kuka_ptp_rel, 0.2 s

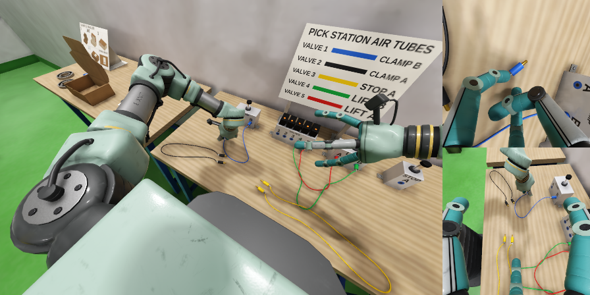R joints 59 34 -35 122 -116 95 -97, 436 -30 317, 9 81 -58, 83 -38 -40, 142, tips 0 -82 147, 71 41 147, -71 41 147. L joints 92 40 -123 103 -148 84 99, 545 307 45, 32 33 -89, 60 65 46, 29, tips 0 -29 102, 17 -9 146, -17 -9 146. Torso joints 437. Base. Head 33 52. Camera 90 41 615, 52 33 -79, 54 -84 0

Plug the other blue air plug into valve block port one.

L: PTP_REL {A1 -0.13, A2 -0.13, A3 0.12, A4 -0.25, A5 0.20, A6 0.23, A7 0.17}
L: GRIP(28.6)
